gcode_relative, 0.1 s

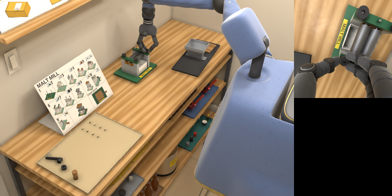R 854 -611 150, 1 1 -100, 97 24 1, 12, tips 0 -17 175, 15 16 177, -15 17 177. Base. Camera -146 1031 1297, 41 -67 -63, -85 -53 1

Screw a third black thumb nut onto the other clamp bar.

G91 G1 X-0.2 Y1.1 Z0.3 A0.0 B0.0 C-10.2 S0.0
